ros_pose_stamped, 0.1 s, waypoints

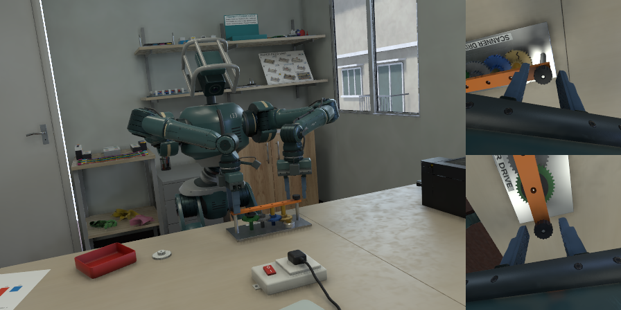R 503 -90 846, -1 0 -100, 100 -1 -1, 46. L 502 132 848, 0 0 -100, 43 90 0, 41. Base. Camera 1726 -459 1233, -94 29 -17, 31 94 -10
right_pose: {position: {x: 0.5032, y: -0.0898, z: 0.8461}, orientation: {x: -0.711, y: -0.703, z: 0.004, w: 0.002}}
right_gripper: {position: 0.0458}
left_pose: {position: {x: 0.5024, y: 0.1317, z: 0.8478}, orientation: {x: -0.221, y: -0.975, z: 0.000, w: 0.001}}
left_gripper: {position: 0.0412}
base: {forward: 0.0000, left: 0.0000, turn_left: 0.000}

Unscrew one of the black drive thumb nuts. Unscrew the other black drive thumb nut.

right_pose: {position: {x: 0.5033, y: -0.0899, z: 0.8459}, orientation: {x: -0.710, y: -0.704, z: 0.003, w: 0.002}}
right_gripper: {position: 0.0118}
left_pose: {position: {x: 0.5025, y: 0.1317, z: 0.8475}, orientation: {x: -0.221, y: -0.975, z: 0.000, w: 0.001}}
left_gripper: {position: 0.0115}
base: {forward: 0.0001, left: 0.0003, turn_left: -0.001}
